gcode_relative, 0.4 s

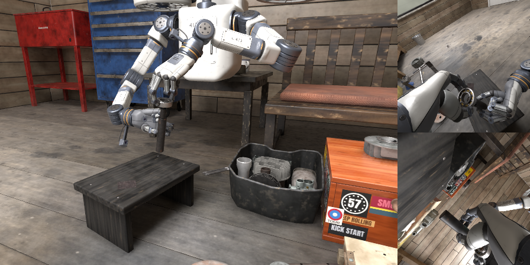R 448 15 273, 67 75 0, -74 66 -8, 20, tips 15 30 124, 24 65 125, 6 65 125, -10 43 56, -22 42 51. L 459 36 377, -9 -23 -97, -95 32 1, 44, tips 15 -16 124, 24 -75 125, 6 -75 125, -10 -43 56, -22 -42 51. Camera 1115 432 497, -88 -38 -28, -40 92 0

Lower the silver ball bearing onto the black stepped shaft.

T1 G91 G1 X0.0 Y-0.1 Z0.0 A0.0 B0.0 C0.0 S5.2
T2 G91 G1 X-0.9 Y-2.8 Z-7.1 A0.0 B0.0 C0.0 S29.5
